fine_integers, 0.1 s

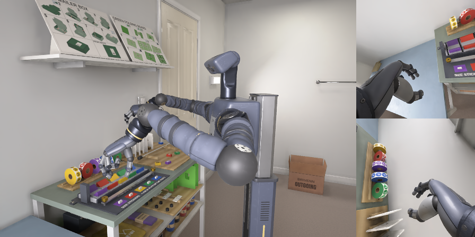R 543 -329 245, 46 -30 -83, 85 43 31, 38, tips 15 20 124, 24 74 125, 6 74 125, -10 40 66, -22 39 59. L 478 330 193, 0 0 -100, -100 0 0, 38, tips 15 -20 124, 24 -73 125, 6 -73 125, -10 -40 66, -22 -39 59. Base. Camera 300 1069 492, -2 -99 -16, -100 2 0
54312,-32907,24507,14220,21221,75,3831,1504,2035,12417,2389,7376,12490,634,7356,12522,-986,4013,6603,-2153,3889,5927,47790,32972,19292,-22172,22179,-6,3819,1518,-1994,12424,2374,-7298,12532,626,-7327,12528,-1001,-4017,6608,-2176,-3883,5926,0,0,0

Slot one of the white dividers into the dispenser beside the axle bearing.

52138,-33435,23116,17500,21840,239,3844,1513,2043,12419,2391,7372,12492,636,7341,12517,-988,4018,6604,-2130,3883,5928,47774,32981,19288,-22174,22178,-3,3846,1492,-1942,12420,2413,-7337,12576,619,-7291,12541,-1003,-4020,6624,-2107,-3927,5850,2,0,-6
